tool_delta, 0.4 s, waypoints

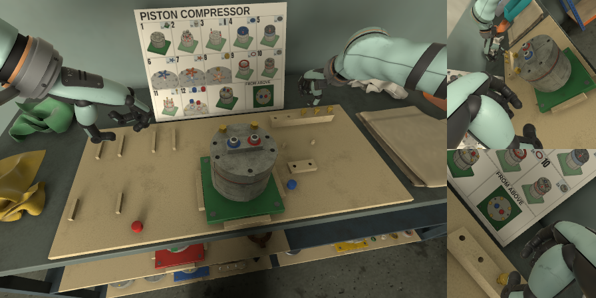R 228 364 465, 0 100 -1, -27 1 96, 13, tips 14 22 90, 14 57 92, 5 37 62. L -149 237 217, 0 100 0, -89 0 -46, 15, tips 14 -20 91, 14 -58 91, 5 -37 62. Base. Head -1 37. Camera 460, 0 78 63, 100 0 0

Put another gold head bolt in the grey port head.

R483507526499500513501t500500500i500500500m500500500 L500500500500500500501t500500500i500500500m500500500 B500500500
